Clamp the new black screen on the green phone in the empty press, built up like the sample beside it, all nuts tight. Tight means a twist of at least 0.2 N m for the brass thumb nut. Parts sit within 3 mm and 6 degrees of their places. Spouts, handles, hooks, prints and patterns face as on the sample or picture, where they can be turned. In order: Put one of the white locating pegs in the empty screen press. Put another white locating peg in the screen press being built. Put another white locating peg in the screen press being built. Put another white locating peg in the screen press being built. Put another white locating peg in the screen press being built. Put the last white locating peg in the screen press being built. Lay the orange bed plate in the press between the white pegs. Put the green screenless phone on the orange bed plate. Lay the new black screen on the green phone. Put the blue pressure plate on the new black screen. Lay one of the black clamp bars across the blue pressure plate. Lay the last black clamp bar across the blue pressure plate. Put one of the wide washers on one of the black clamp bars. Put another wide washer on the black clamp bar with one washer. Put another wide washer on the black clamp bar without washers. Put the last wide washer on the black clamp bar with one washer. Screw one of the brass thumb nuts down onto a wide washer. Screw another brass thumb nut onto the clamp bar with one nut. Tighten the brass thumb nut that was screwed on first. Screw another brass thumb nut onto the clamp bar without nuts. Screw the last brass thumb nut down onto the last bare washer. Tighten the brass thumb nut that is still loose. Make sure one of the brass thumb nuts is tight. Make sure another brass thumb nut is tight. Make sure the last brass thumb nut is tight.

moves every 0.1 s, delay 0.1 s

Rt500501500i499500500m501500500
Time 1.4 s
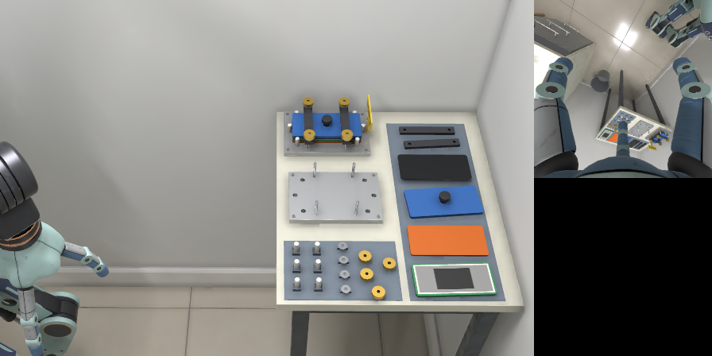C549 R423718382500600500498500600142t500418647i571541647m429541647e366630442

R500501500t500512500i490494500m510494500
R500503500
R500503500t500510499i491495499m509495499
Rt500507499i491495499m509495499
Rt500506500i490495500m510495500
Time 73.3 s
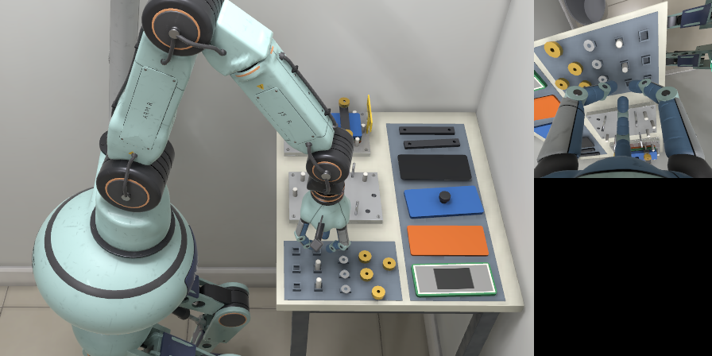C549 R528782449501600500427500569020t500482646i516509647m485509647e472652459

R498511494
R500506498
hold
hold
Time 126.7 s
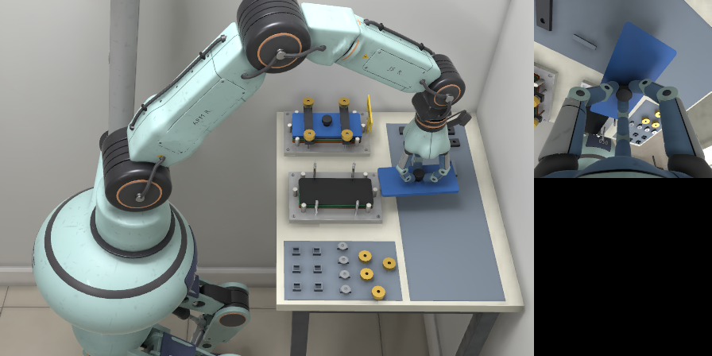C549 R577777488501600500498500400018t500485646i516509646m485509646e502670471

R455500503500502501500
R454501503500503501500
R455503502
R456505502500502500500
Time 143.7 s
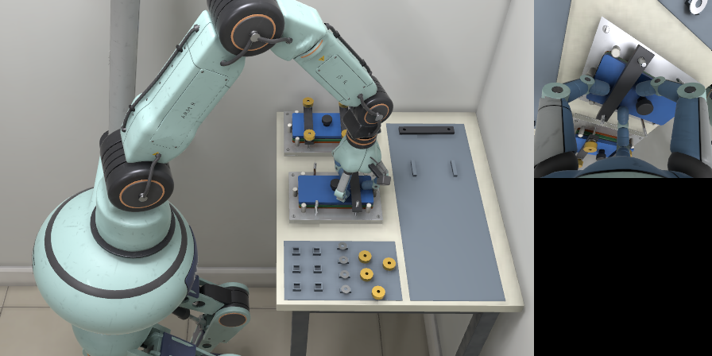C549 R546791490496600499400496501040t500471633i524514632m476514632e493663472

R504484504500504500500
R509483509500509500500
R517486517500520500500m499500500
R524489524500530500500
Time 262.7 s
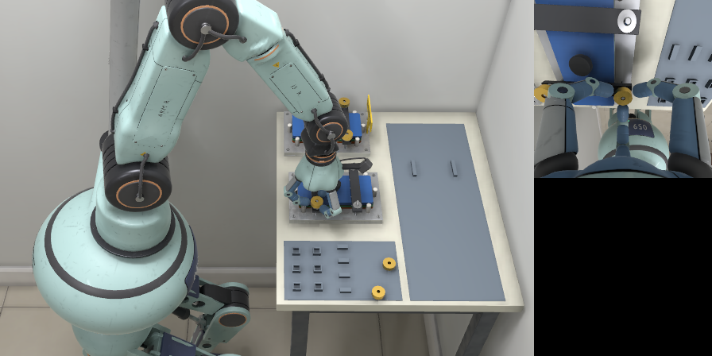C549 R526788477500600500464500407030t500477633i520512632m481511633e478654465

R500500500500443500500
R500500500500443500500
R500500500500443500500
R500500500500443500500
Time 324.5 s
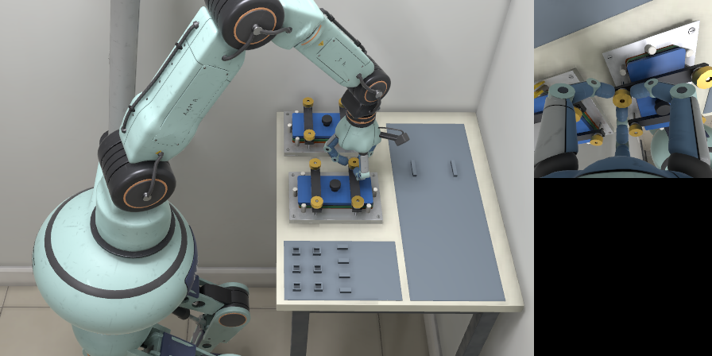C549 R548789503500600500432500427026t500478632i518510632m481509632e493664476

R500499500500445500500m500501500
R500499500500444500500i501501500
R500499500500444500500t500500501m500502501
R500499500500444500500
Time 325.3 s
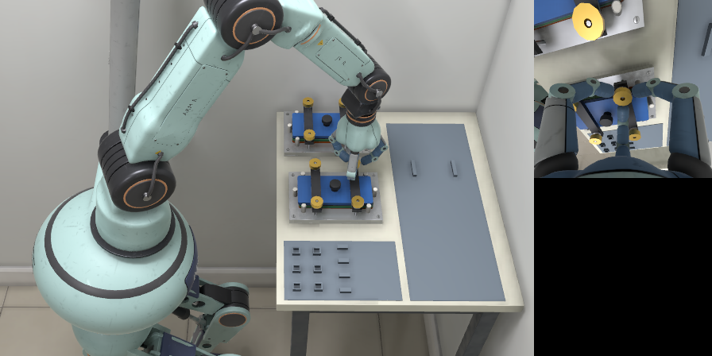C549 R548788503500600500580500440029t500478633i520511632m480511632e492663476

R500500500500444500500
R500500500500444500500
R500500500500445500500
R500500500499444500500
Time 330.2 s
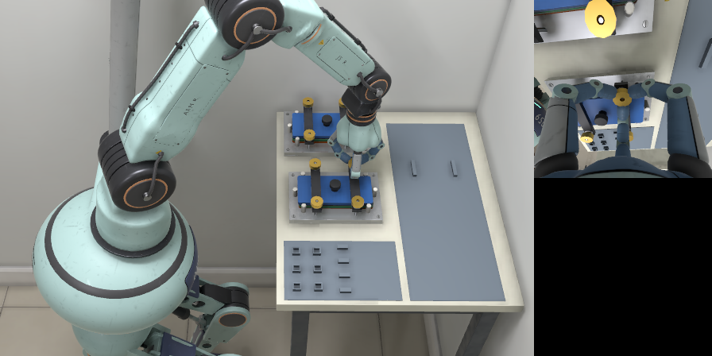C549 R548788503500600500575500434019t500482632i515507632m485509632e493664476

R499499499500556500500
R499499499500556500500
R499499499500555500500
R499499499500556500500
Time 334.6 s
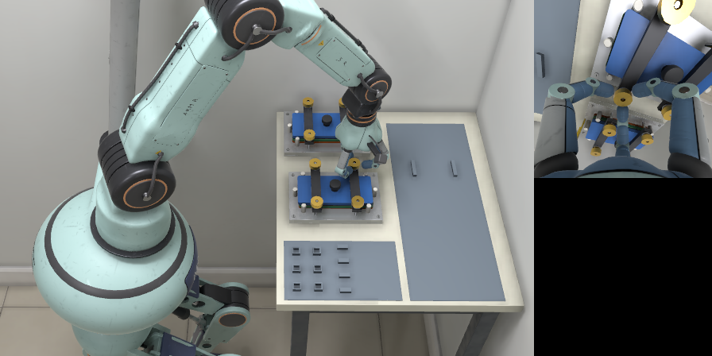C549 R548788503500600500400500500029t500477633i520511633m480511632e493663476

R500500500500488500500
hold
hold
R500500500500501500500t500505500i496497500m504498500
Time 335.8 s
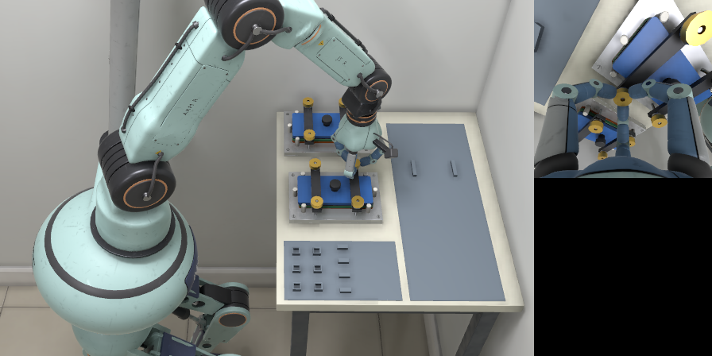C549 R548788503500600500401500489021t500482632i515508632m483510632e493663476

R500499500500555500500t500506497i492496495m508494495
R500499500500556500500i490496494m509494494
R501499500500556500500t500507496i490495493
R501499500500556500500m510494494
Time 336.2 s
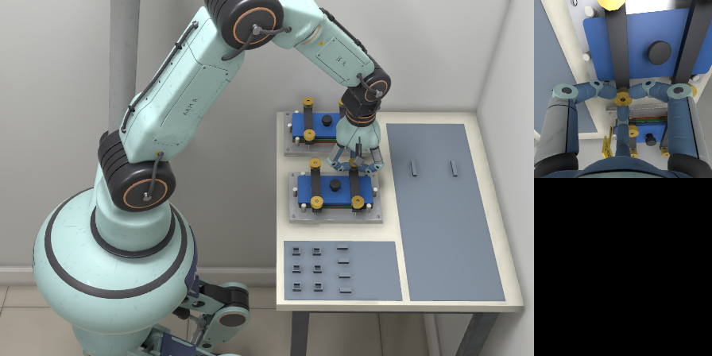C549 R548788503500600500425500566020t500482632i515508632m484509632e493663476

R500499500500556500500
R500499500500556500500
R501499499500555500500
R501499499500556500500
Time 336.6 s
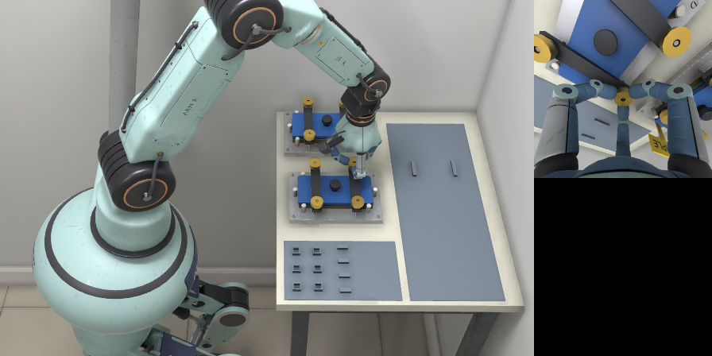C549 R548788503500600500499500600020t500482632i516508632m484509632e493663476

R500499500500557500500
R500499500500556500500i488496493m508493494
R500499499501555500500
R500499499501556500500
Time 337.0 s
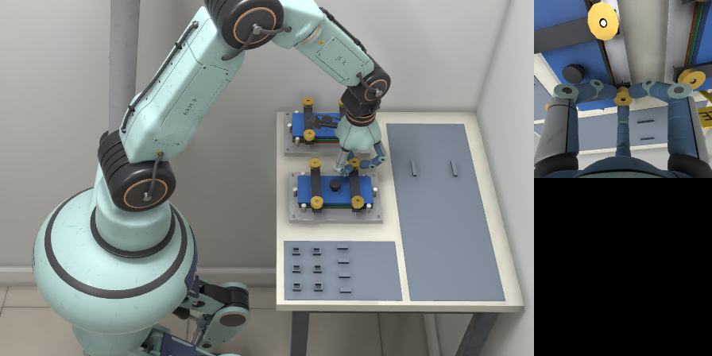C549 R548789503500600500574500567020t500482632i516508632m485509632e493663476

R501499499500557500500
R501499500500556500500
R500499500500555500500
R500499499500555500500
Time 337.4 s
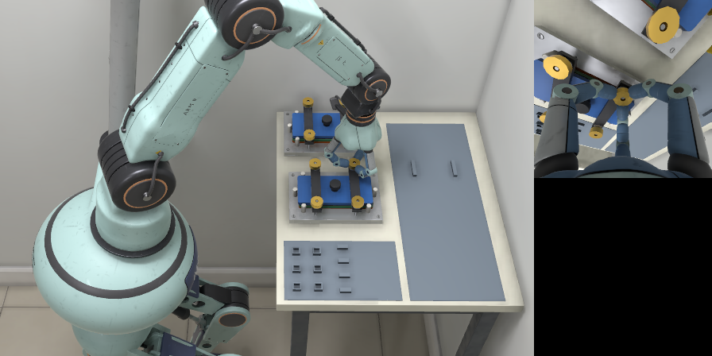C549 R548789503500600500599500489020t500482632i515508632m484508632e493664476

R500499499500556500500
R500499499501557500500
R500499499501556500500
R500499499500556500500
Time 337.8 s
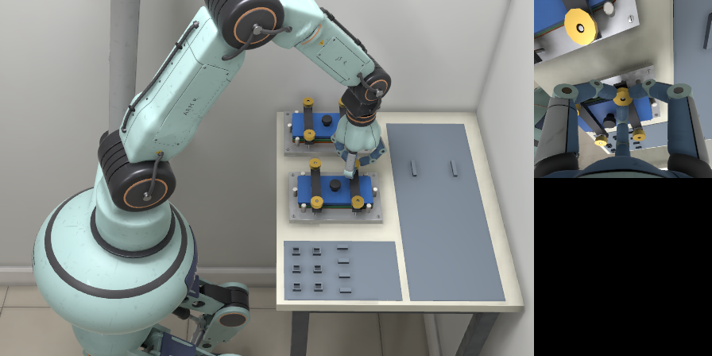C549 R548789503500600500558500419020t500482632i515508632m484508632e493664476

R500499499500556500500
R500499500500556500500
R500499500500556500500
R500499500500556500500
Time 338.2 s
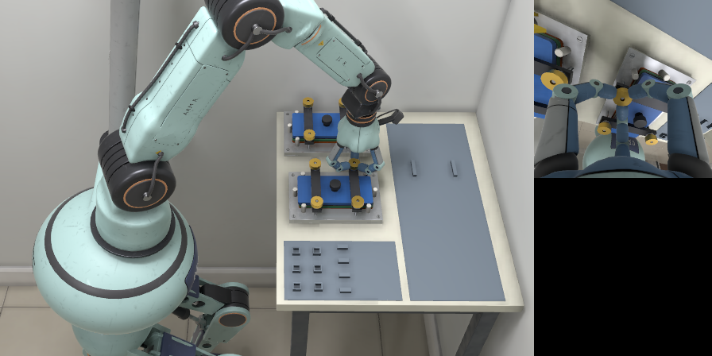C549 R548789503500600500479500402020t500482632i515508632m484508632e493664476

R500499499500552500500
R500499499500533500500i490495493
R500499500500512500500
hold
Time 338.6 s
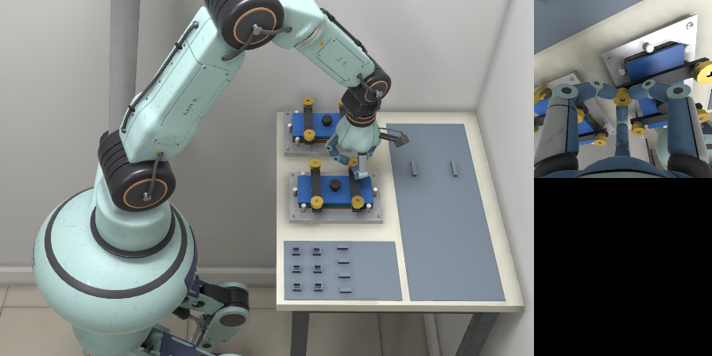C549 R548789503500600500421500439020t500482632i515508632m483508632e493664476

Rt500505497i492496495m508496495
Rt500504498i494497496m507496496
hold
hold
R500498499
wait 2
R500499500500499500500t500504498i495497497m506497497
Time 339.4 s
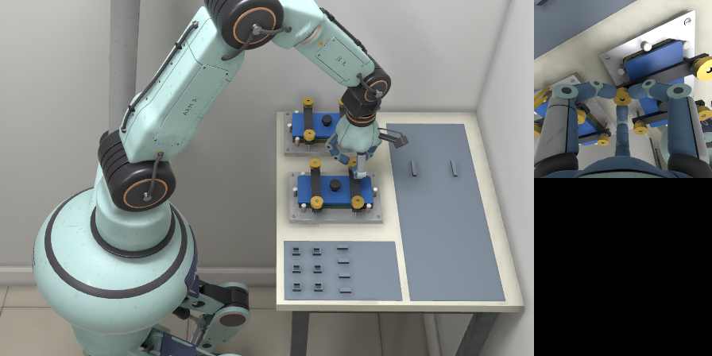C549 R548788503500600500420500440020t500482632i515508632m483508632e493663476

Rt500501499i498499499m502499499
R500499500500499500500t500499500i501501500m499500500
R500499500500495500500t500497500i503502500m497501500
R500499500500476500500t500497500m497502500
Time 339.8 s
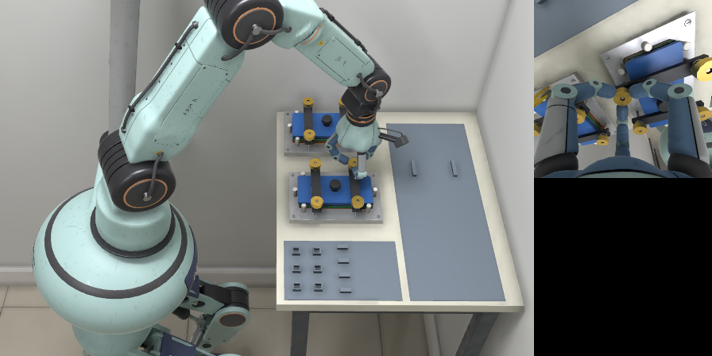C549 R548788503500600500420500440022t500481633i516509633m482509633e493663476

R500500500500455500500
R500500500500446500500i502501500m500501500
R500500500500445500500
R500500499500444500500i501501500
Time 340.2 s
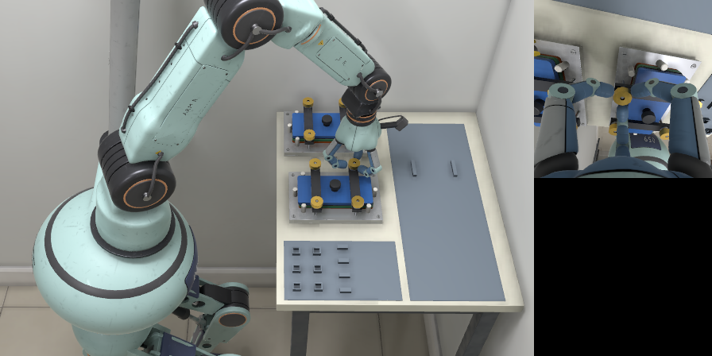C549 R548788503500600500475500403029t500478633i519510633m480511633e492663476

R500501499500444500500
R500501500500444500500m500501500
R500500500500445500500
R500500500500444500500
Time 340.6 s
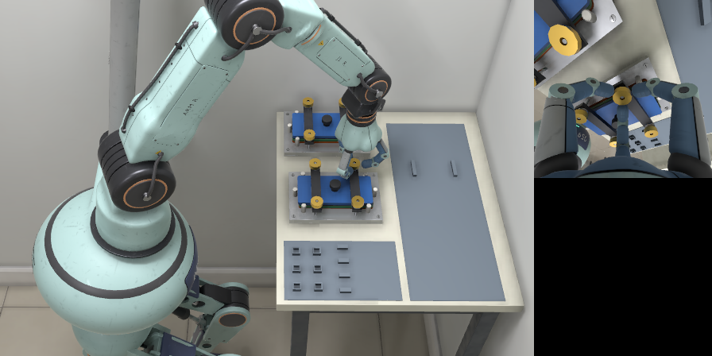C549 R548788503500600500556500417029t500478633i520511633m480511633e493663476

R500500500500444500500
R500500500500444500500
R500500500500444500500
R500500500500444500500
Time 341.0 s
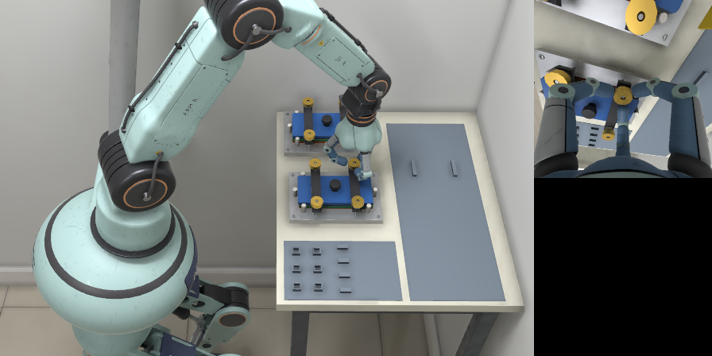C549 R548788503500600500597500476029t500478633i520511633m480512633e493663476

R500500500500444500500
R500500500500444500500
R500500500500445500500
R500500500500444500500
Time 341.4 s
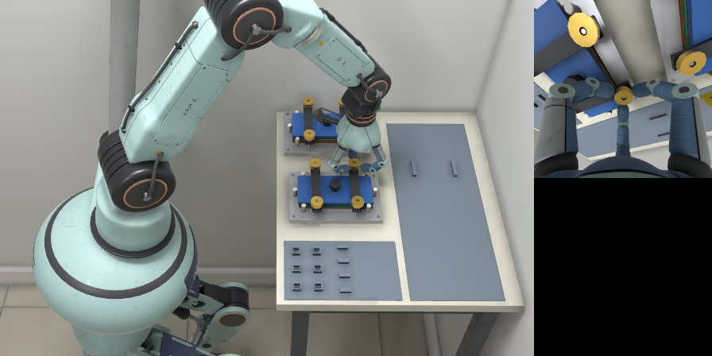C549 R548788503500600500576500565029t500478633i520511633m480512633e493663476

R500500500500444500500
R500500500500443500500
R500500500500444500500
R500500500500444500500
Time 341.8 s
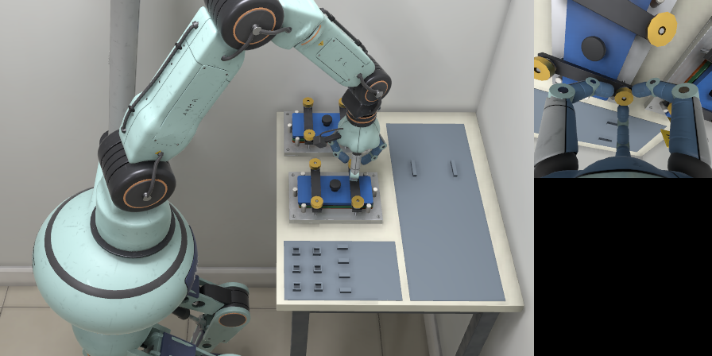C549 R548788503500600500501500600029t500478633i520511633m480512633e493663476

R500500500500445500500
R500500500500444499500
R500500500500444499500
R500500501500444500500
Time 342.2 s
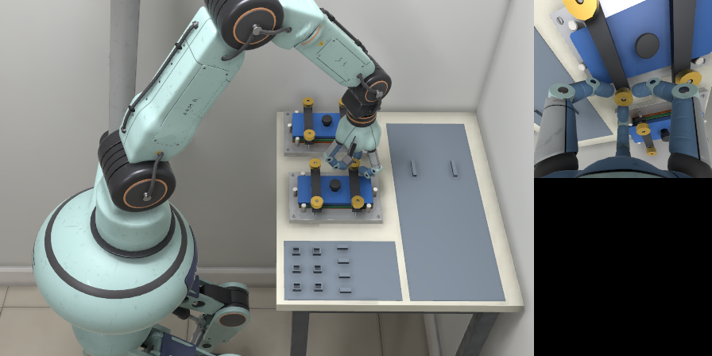C549 R548788502500600500427500568029t500478633i520511633m480512633e493663476

R500500501500444500500
R500500500500444500500
R500500499500448500500
R500500500500467500500
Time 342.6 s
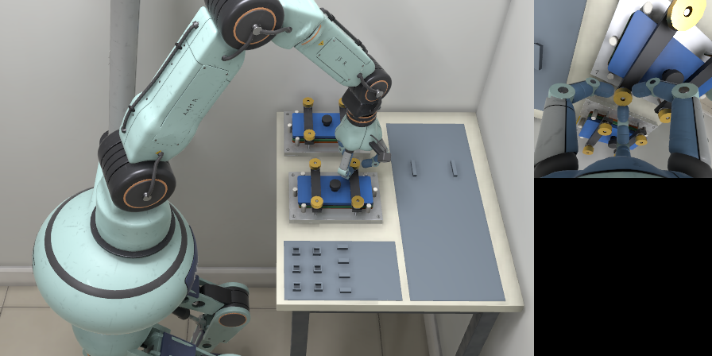C549 R548788503500600500400500491029t500478633i520511633m480512633e493663476

hold
hold
hold
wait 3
R500501500
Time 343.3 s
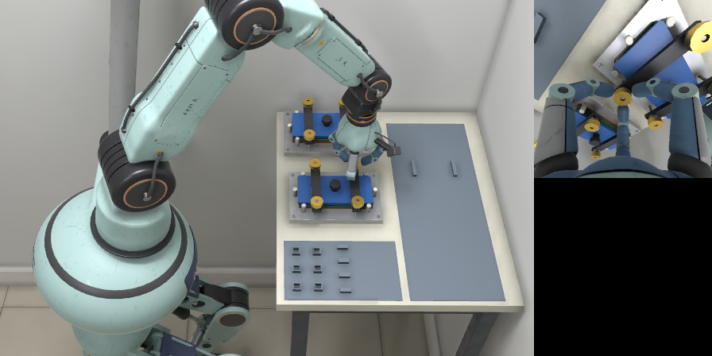C549 R548788503500600500404500472029t500478633i520511633m480512633e493664476

hold
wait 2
Rt500505500i496498500m505497500
hold
Rt500505500i496498500m505497500
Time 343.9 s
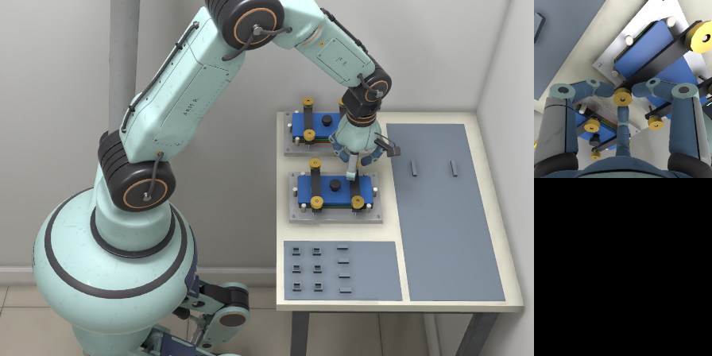C549 R548789503500600500404500472027t500479633i519511633m481511633e493664476

R500500500500501500500t500499500i495497500m500500499
R500500499500502500500t500501498i497498498m504498497
R500500500500506500500t500504496i493496495m508495494
R500500500500524500500t500506496m509494494
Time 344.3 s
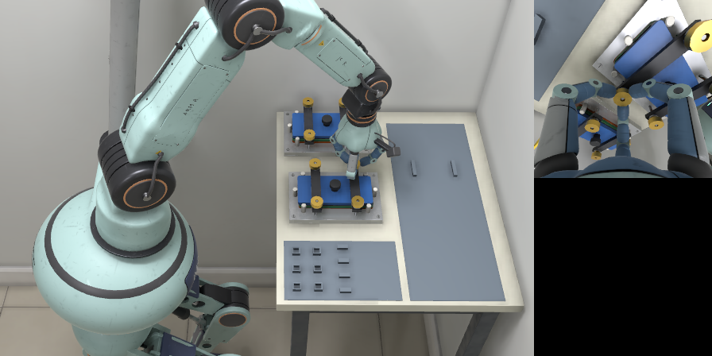C549 R548789503500600500404500474022t500481633i516509633m483510633e493664476

R500500500500544500500t500505497m508495495
R501499500500554500500i493498495
R501499500500556500500t500505497i492497494m509494494
R501499500500556500500t500506497i490496494m510493493
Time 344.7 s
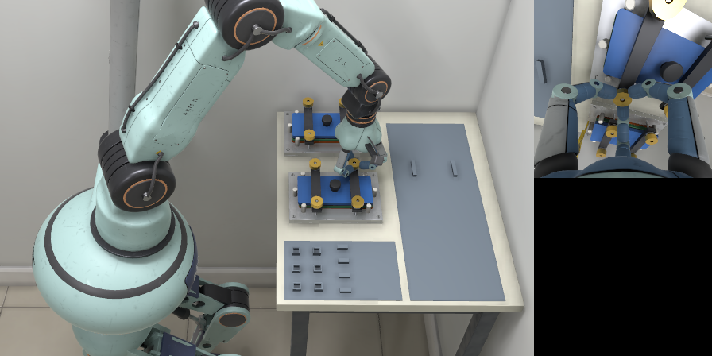C549 R548789503500600500404500529020t500482632i515508632m484510632e493664476

R501499500500555500500i490496494m511492493
R501499500500555500500
R501499500500556500500m510492493
R501499500500556500500
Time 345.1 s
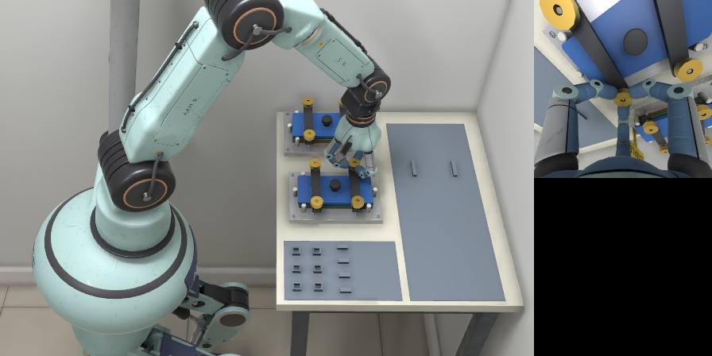C549 R548789503500600500448500586019t500483631i515508632m485510632e493664476

R501499499500556500500i489496493
R501499499500557500500
R501499499500557500500
R501499499500556500500
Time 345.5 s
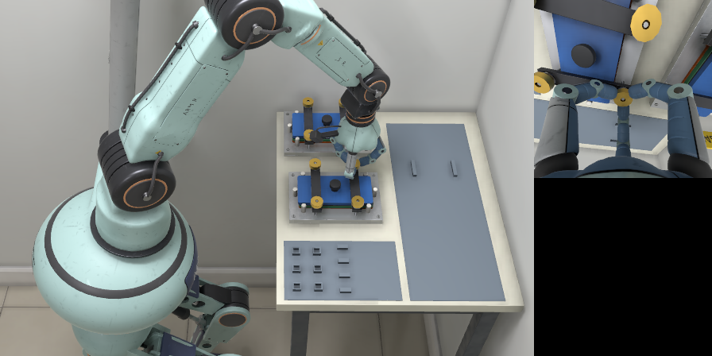C549 R548789503500600500539500592019t500483632i516508632m485510632e493664476

R501499499500556500500
R501499499501556500500
R501499499501555500500
R501499498500556500500
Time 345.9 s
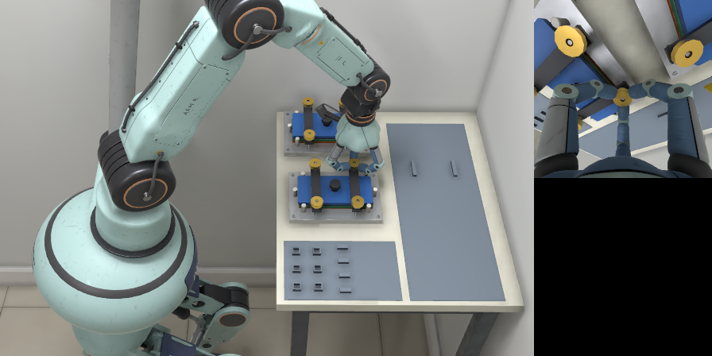C549 R548789503500600500595500532019t500482632i516508632m485509632e493664476

R500499498500556500500
R500499499500555500500
R500499499500555500500
R500499499500555500500
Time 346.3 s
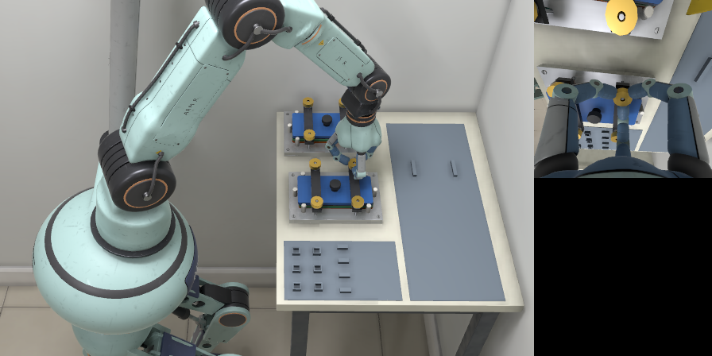C549 R548789503500600500587500450019t500482632i516507632m485509632e493664476

R500499499501556500500
R500499499500557500500
R500499499500556500500i489498493m509492493
R500499499500555500500
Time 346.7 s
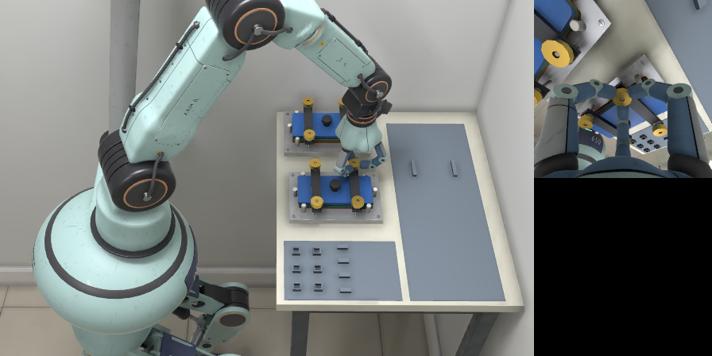C549 R548789503500600500521500402019t500482632i515507632m485509632e493664476

R499499500500555500500
R499499500500556500500
R500498500500553500500
R500498500500533500500
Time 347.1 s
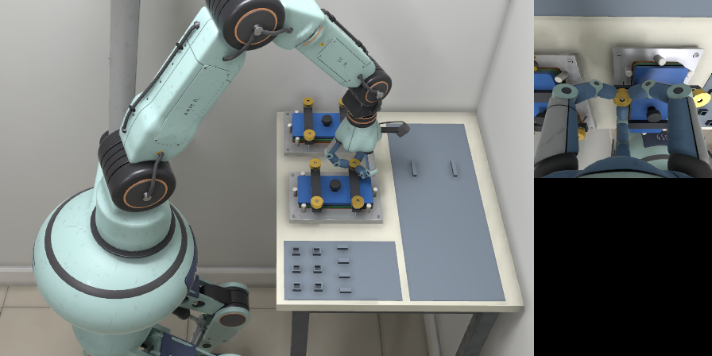C549 R548789503500600500450500413019t500482632i515508632m484508632e493664476

hold
hold
R500499500499500500500
hold
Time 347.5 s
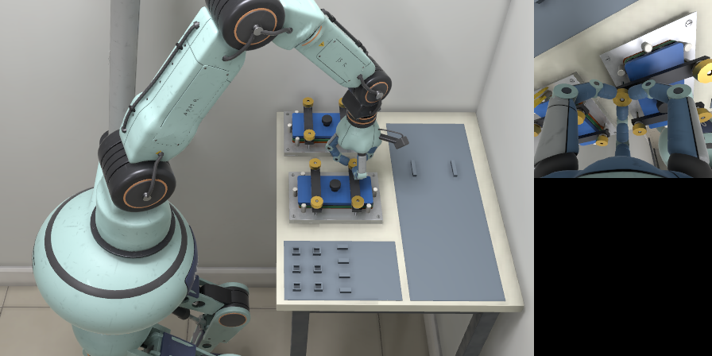C549 R548789503500600501421500439019t500482632i514508632m484508632e493664476

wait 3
R500498500
Ri491496494m511493492
hold
hold
R500498500t500503498i495498497m506496496
Rt500501500i499500500m501500500
R500498500500499500500t500498500i502501500m498501500
R500498500500494500500t500496500i503502500m497501500
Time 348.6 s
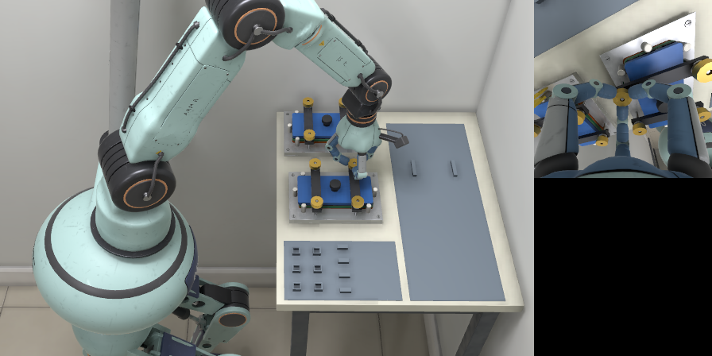C549 R548789503500600500421500439020t500482632i515508632m483509633e493664476

R500499500500475500500i502502499m498501499
R500500500500454500500
R500501500500444500500i502501500
R499501500500441500500
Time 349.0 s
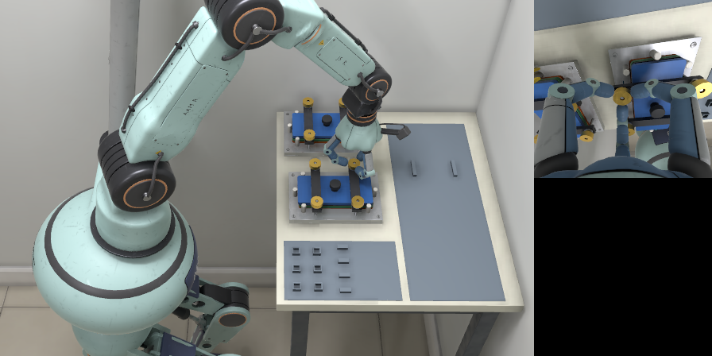C549 R548788503500600500439500421027t500478632i517510632m481510633e493664476

R499500500500442500500m500501500
R500500500500442500500
R500500500500442500500
R500500500500442500500
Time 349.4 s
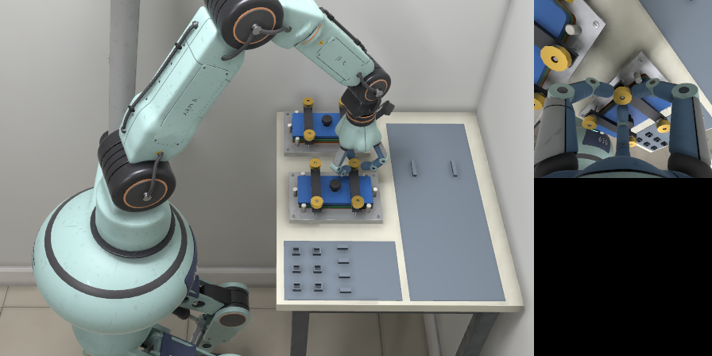C549 R548788503500600500533500406029t500477632i519511632m481511633e493663476

R500500500500442500500
R500500500500442500500
R500500500500442501500
R500500500500441501500
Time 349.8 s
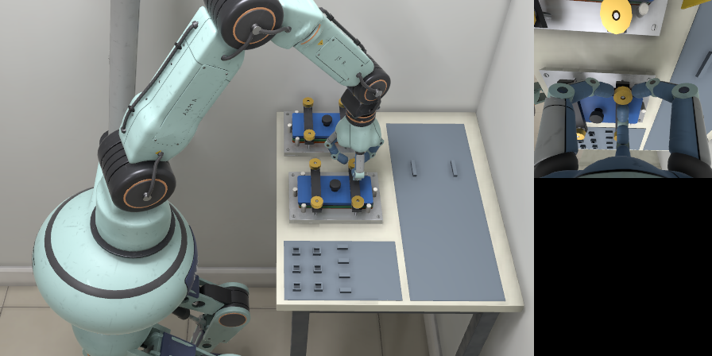C549 R548788503501600500589499454029t500477632i519511632m481511633e492663476

R501500500500441500500
R500500500500441500500
R500500500500442500500
R500500500500443500500
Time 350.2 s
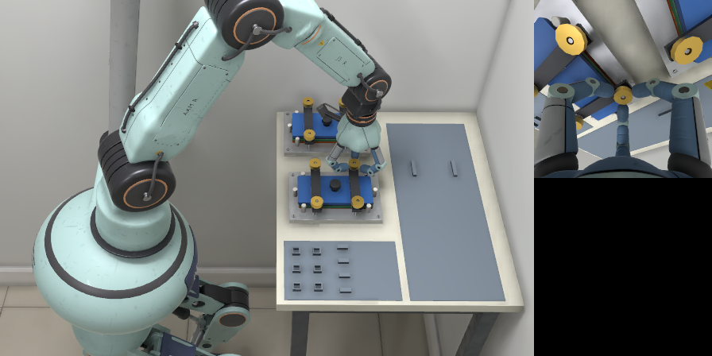C549 R548788503500600500591500540029t500477632i519511632m481511633e493663476

R500500500500442500500
R500500500500441500500
R500500500500442500500
R500500500500442500500
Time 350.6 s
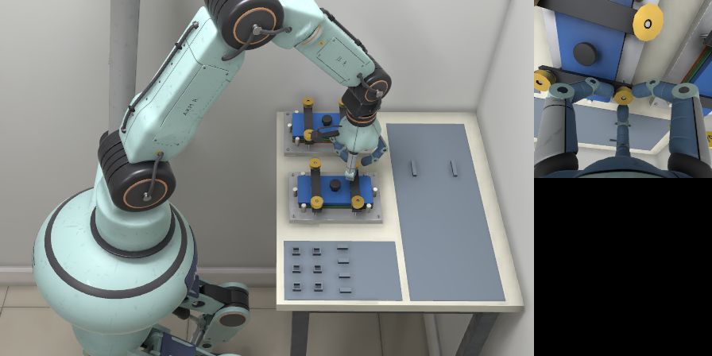C549 R548788503500600500517500599029t500477632i519511632m481511633e493663476

R500500500500441500500
R500500500500441500500
R500500500500441500500
R500500500500442500500
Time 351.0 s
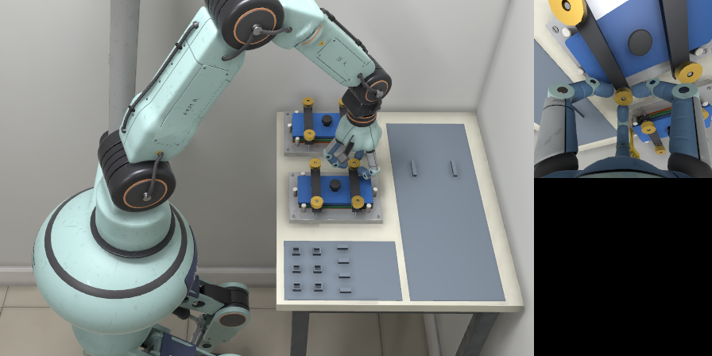C549 R548788503500600500435500576029t500477632i519511632m481511633e493664476

R500500500500442499500
R500500500500446499500
R500500500500466500500
R500500500500488500500
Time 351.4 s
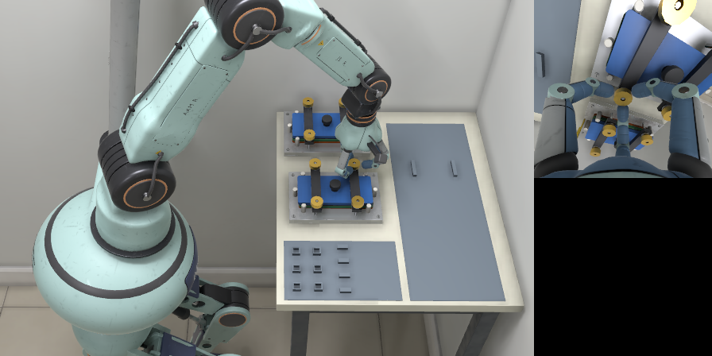C549 R548788503500600500400500501029t500477632i519511632m481511633e493663476

R500500500500498500500
hold
Rt500505500i496498500m504498500
hold
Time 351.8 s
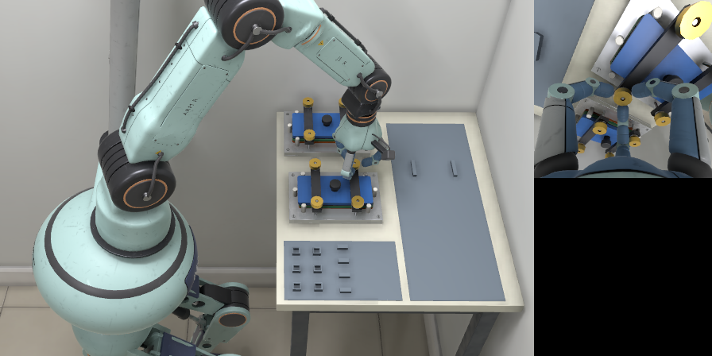C549 R548788503500600500401500490029t500477632i519511632m481511633e493663476

R500501501500501500500t500505500m504498500
Rt500499500i496498500m500500499
R499500500500501500500t500502498i496498498m504497497
R499500500500502500500t500508495i489494492m512493492
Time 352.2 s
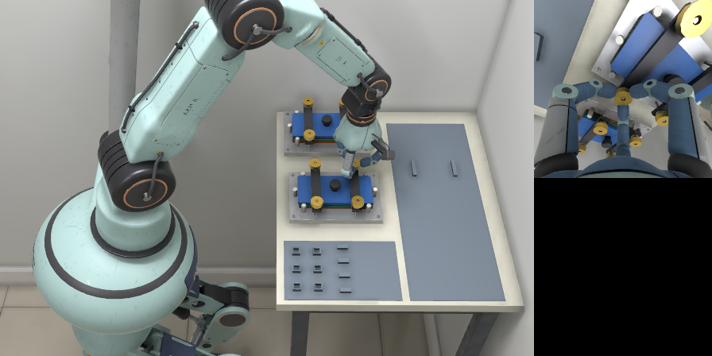C549 R548788503500600500400500491022t500481633i516509633m483510633e493664476

R500500500500504500500t500513492i484491487m518490487
R500500500500514500500t500510494i487493491m513493491
R500500500500526500500
R500500500500531500500
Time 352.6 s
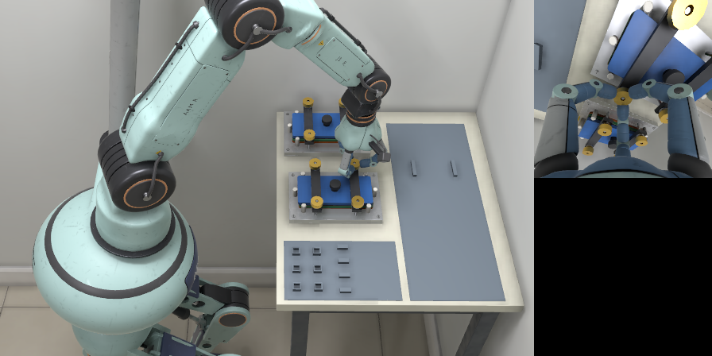C549 R548789503500600500400500506020t500482632i515508632m484509632e493664476

R500500500500532500500
R500500500500532500500
R500500500500532500500
R500500500500532500500
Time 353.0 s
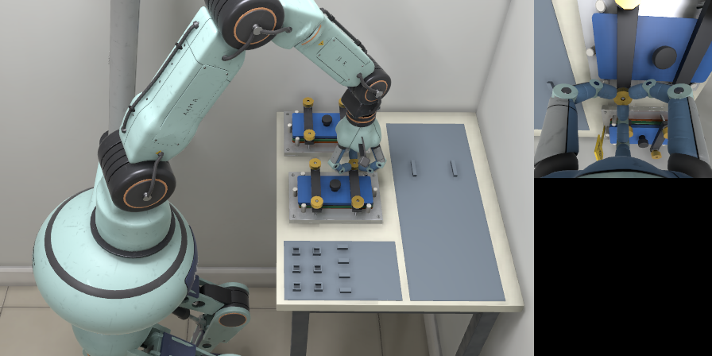C549 R548789503500600500412500547020t500482632i515508632m484509632e493664476

R500500500500532500500
R500500500500532500500
R500500500500532500500
R500500500500532500500
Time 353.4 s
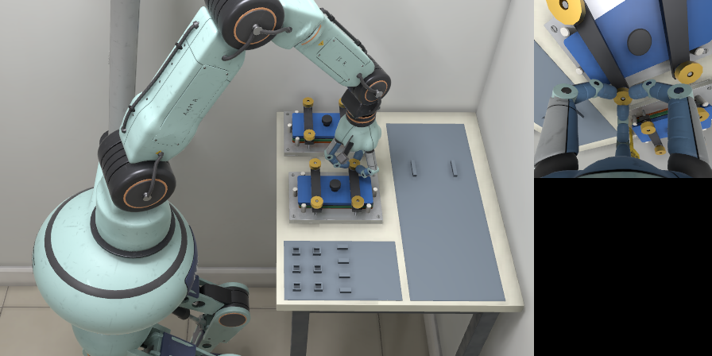C549 R548789503500600500449500586020t500482632i515508632m484509632e493664476

R500500500500531500500
R500500500500531500500
R500500500500532500500
R500500500500533500500
